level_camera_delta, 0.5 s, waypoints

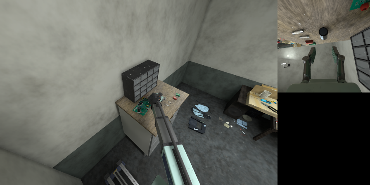R 238 730 724, 52 57 64, -73 -10 68, 50. Camera 809, 0 68 73, 100 0 0

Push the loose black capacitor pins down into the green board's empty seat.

R507554517500499501500
